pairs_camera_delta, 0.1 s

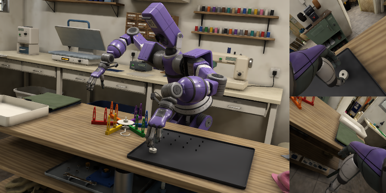R -317 -55 2039, -9 97 22, -56 13 -82, 96, tips 15 -12 123, 21 106 124, 4 106 125, -13 107 122. L 35 182 1219, -9 97 22, 44 -16 89, 37, tips 15 -21 125, 24 -73 125, 7 -73 125, -10 -40 66. Base. Camera 489, 9 -97 -22

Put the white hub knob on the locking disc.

R: position x=+0 y=+0 z=+0 | L: position x=-1 y=+6 z=+2 grip=+1 thumb thumb_x=+0 thumb_y=+0 thumb_z=+0 middle middle_x=+0 middle_y=-1 middle_z=+0 ring ring_x=+0 ring_y=+0 ring_z=+0 | base forward=+0 left=+0 turn_left=+0.0
